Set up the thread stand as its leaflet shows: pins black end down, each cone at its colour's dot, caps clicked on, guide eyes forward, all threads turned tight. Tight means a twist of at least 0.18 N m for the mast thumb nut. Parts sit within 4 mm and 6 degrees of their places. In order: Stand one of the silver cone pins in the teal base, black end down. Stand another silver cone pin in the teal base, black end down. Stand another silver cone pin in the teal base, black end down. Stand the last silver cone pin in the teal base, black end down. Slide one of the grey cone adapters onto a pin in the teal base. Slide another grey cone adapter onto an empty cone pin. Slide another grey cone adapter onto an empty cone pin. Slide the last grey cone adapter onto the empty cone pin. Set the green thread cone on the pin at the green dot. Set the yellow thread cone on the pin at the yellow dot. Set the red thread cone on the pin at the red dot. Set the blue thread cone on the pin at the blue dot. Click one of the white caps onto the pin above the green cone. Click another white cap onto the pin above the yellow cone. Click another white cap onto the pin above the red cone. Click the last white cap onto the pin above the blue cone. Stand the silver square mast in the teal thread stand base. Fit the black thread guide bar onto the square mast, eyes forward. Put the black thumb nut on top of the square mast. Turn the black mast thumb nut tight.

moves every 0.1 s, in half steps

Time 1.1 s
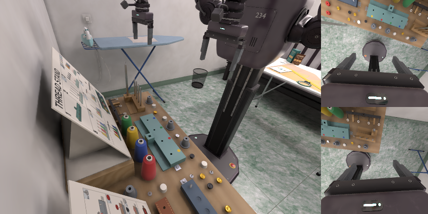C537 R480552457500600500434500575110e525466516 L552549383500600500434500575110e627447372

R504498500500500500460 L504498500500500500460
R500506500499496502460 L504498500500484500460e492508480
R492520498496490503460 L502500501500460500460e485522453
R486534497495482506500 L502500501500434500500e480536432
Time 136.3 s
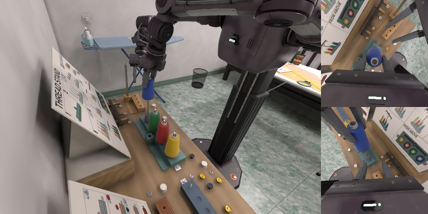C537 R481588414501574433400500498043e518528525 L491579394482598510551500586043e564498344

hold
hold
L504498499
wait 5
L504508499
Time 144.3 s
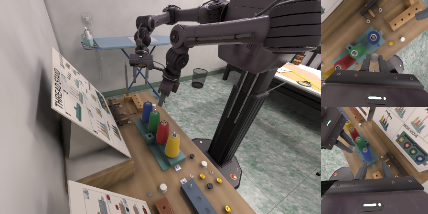C537 R481588414501574433400500498043e518528525 L506599390480598506527500596024e568508334

L475438451
L476452455
L480476462
L485496468
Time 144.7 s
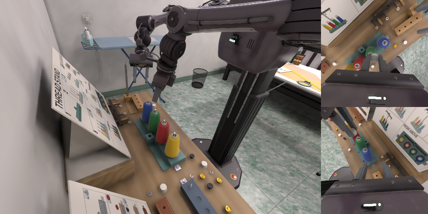C537 R481588414501574433400500498043e518528526 L500588381480598506528500596024e571503332

L492514480
L500522492
L502516499
hold
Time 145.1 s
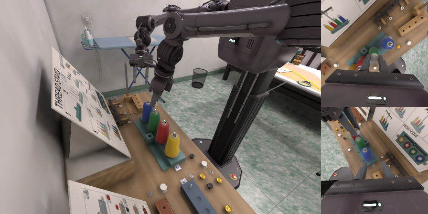C537 R481588414501574433400500498043e518528526 L499592378480598506527500596024e571505331

hold
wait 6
L504500499
L504506499
L507510497
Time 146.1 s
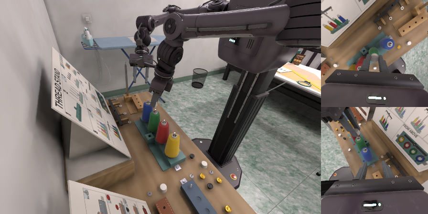C537 R481588414501574433400500498043e518528526 L499593378480598506527500596024e571506331

L507510497
L509508498
L508508500500500498500
L506510499
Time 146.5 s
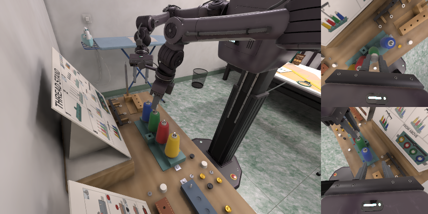C537 R481588414501574433400500498043e518528526 L500595378480598506527500596024e571507331

L507510497
L505508497
L504508499
L504510499
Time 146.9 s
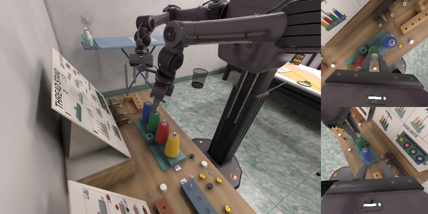C537 R481588414501574433400500498043e518528526 L500597378481598506527500596024e571508331

L504510499
L502508499
L502508499e494500507
L504506501
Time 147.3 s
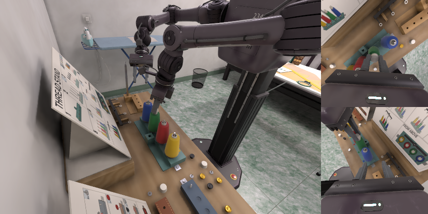C537 R481588414501574433400500498043e518528526 L500600377481598506527500596024e570509331

L504500501
hold
hold
L502500499
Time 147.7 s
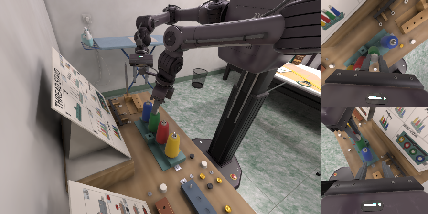C537 R481588414501574433400500498043e518528526 L500600377481598506527500596024e570509331

L502504499
L504510499
L504518499
L504524499
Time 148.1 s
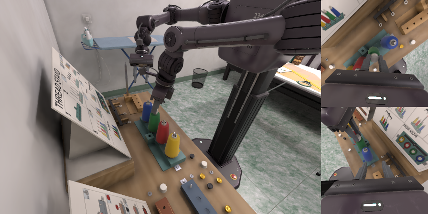C537 R482588415501574433400500498043e518528526 L500600378480598506527500596024e570509331

L504530499499500498500
L505534497
hold
hold
